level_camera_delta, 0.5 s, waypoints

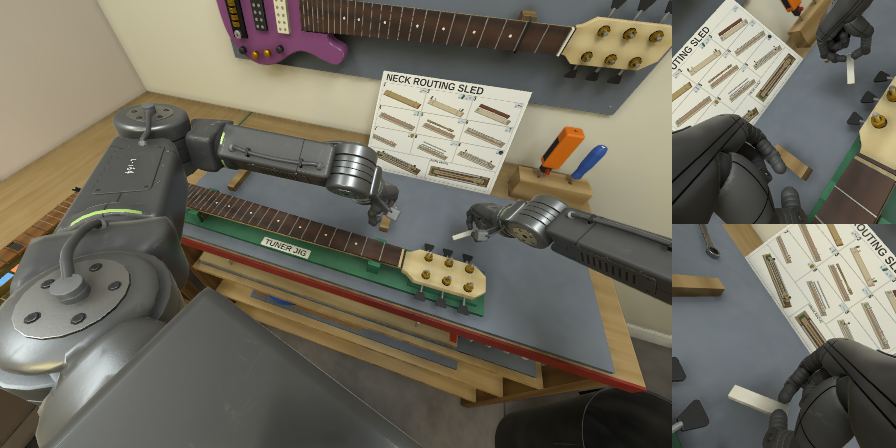R 326 521 379, 2 100 5, -5 -5 100, 2, tips 14 27 91, 16 46 92, 6 37 55, -8 34 49, -18 35 44. L 97 445 361, 1 100 -5, -64 -3 -76, 7, tips 15 -25 90, 15 -52 91, 6 -37 62, -9 -34 55, -18 -33 50. Base. Head 33 52. Camera 617, 0 79 61, 100 0 0

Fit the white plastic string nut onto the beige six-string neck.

R497485403531445492499t502514492i502487491m500500499r500501499l501500500 L602517411472433491502t500501501i500498501m500500500r500500500l500500500 B500500500 E495498
